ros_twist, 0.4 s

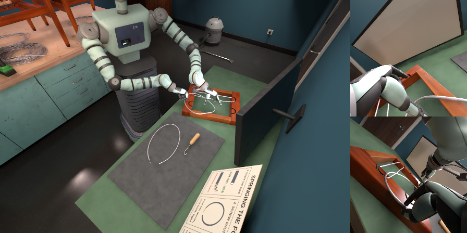R 488 151 46, 25 19 -95, 75 58 31, 0, tips 14 33 101, 14 47 102, 6 37 59. L 659 248 87, 35 -4 -93, -73 -63 -25, 61, tips 13 11 103, 13 -88 104, 6 -37 62. Base. Camera 1132 -391 834, -53 38 -76, 58 82 1

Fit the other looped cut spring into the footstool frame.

right_twist: {linear: {x: -0.001, y: -0.004, z: 0.002}, angular: {x: 0.00, y: 0.00, z: 0.00}}
right_gripper: {position: 0.000}
right_thumb: {thumb_x: 0.007, thumb_y: 0.035, thumb_z: -0.025}
right_index: {index_x: 0.008, index_y: -0.034, index_z: -0.025}
right_middle: {middle_x: 0.000, middle_y: 0.000, middle_z: -0.012}
left_twist: {linear: {x: 0.000, y: 0.000, z: 0.000}, angular: {x: 0.00, y: 0.00, z: 0.00}}
left_gripper: {position: 0.061}
left_thumb: {thumb_x: 0.000, thumb_y: 0.000, thumb_z: 0.000}
left_index: {index_x: 0.000, index_y: 0.000, index_z: 0.000}
left_middle: {middle_x: 0.000, middle_y: 0.000, middle_z: 0.000}
cmd_vel: {linear: {x: 0.000, y: 0.000}, angular: {z: 0.000}}
